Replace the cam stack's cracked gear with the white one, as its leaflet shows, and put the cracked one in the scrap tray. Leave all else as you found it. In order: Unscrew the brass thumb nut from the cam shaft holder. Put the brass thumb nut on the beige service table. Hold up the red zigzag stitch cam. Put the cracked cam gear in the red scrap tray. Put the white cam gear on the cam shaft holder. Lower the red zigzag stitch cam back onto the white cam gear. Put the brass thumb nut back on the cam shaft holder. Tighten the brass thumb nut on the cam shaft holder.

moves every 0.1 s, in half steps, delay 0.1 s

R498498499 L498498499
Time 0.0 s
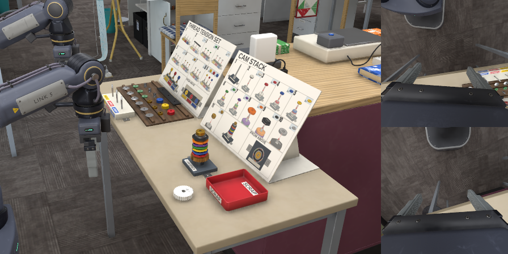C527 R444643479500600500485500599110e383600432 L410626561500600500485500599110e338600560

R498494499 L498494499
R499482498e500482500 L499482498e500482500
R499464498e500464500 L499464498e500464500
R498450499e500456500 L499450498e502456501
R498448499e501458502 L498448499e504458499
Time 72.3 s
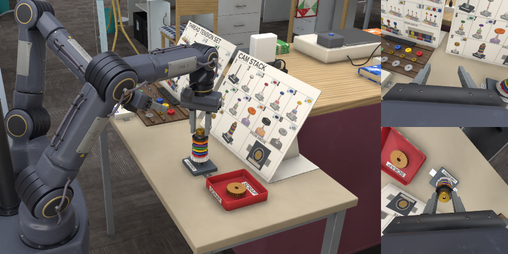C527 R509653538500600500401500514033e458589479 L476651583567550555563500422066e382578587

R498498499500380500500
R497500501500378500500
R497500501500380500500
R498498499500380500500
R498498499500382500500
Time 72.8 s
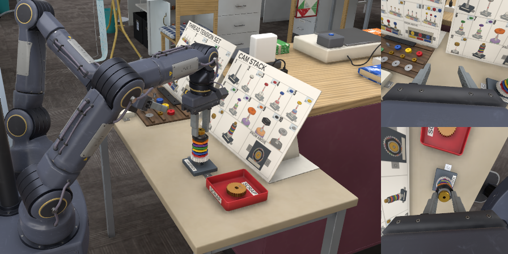C527 R509653538500600500444500417033e462591476 L476651583567550555563500422066e382578587

R498498499500382500500
R498498499500390500500
R498498499502408501467
R497498501502444501500
hold
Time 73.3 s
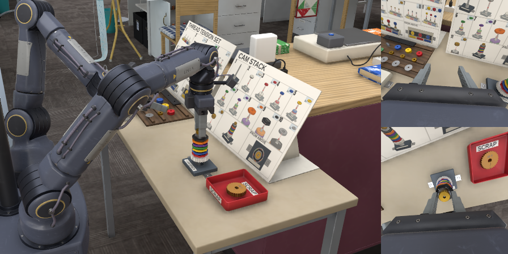C527 R509653538500600500537500407033e465594473 L476651583567550555563500422066e382578587

hold
R498498499500500500500
hold
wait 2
R498500499500540500500
R498500499498580499500
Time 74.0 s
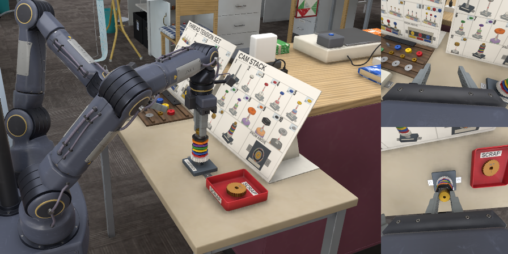C527 R509653538500600500536500407025e465593474 L476651583567550555563500422066e382578587

R498500499498602499500
R498500499500612500500
R498500499500618500500
R498500499498618499500
R498500499498620499500
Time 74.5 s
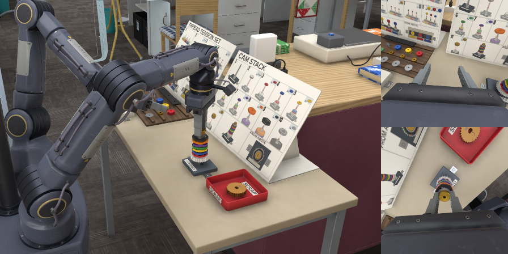C527 R509653539500600500441500419025e461591477 L476651583567550555563500422066e382578587

R498500499500622500500
R498500499500622500500
R498500499500620500500
R498500499500620500500
R498500499500618500500
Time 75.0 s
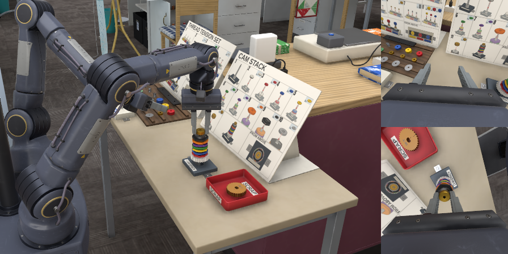C527 R509653539500600500402500518025e457588480 L476651583567550555563500422066e382578587

R498500499500620500500
R498500499500620500500
R498500499500618500500
R498500499500618500500
R498500499500620500500
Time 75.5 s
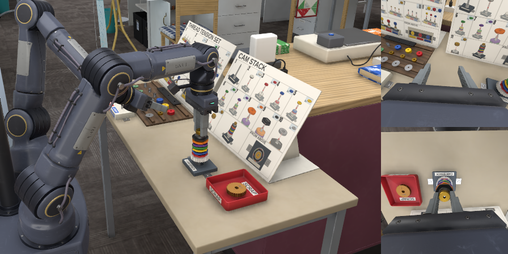C527 R510653538500600500473500596025e453586485 L476651583567550555563500422066e382578587

R498500499500620500500
R498500499500620500500
R497500498500618500500
R497500498500620500500
R497500498500620500500
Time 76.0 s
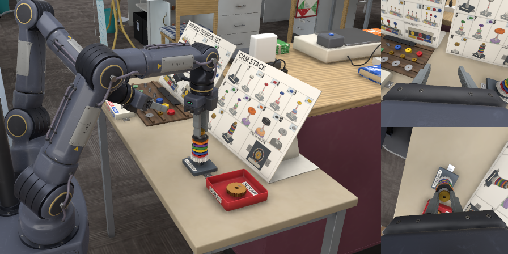C527 R510653538500600500574500567025e449585489 L476651583567550555563500422066e382578587

R497500498500622500500
R497500498500618500500
R497500498500608500500
R497500498500592500510
R498500499500558500508
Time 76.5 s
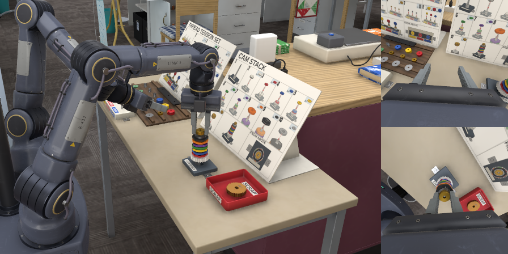C527 R509653538500600500595500468025e445584494 L476651583567550555563500422066e382578587

hold
hold
R498500499500500500500
hold
hold
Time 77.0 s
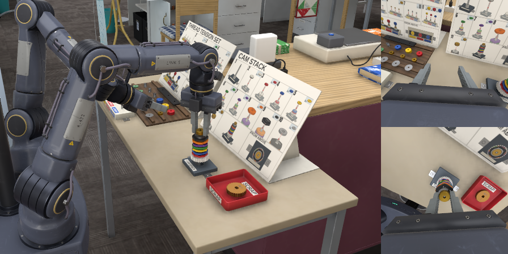C527 R509653538500600500588500452030e445585495 L476651583567550555563500422066e382578587

R498498499
R498498499500494500500
R498498499500460500500
R498498499500424500500
R498498499500398500500
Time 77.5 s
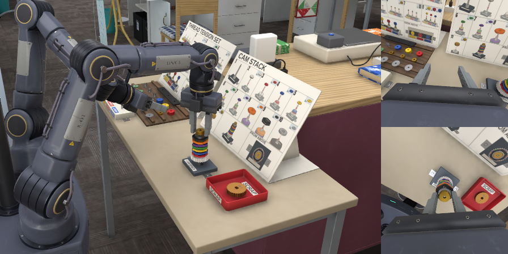C527 R509653538500600500596500471033e446585493 L476651583567550555563500422066e382578587

R500498500500388500500
R500498500500380500500
R498498499500380500500
R497498498500380500500
R498500499500378500500
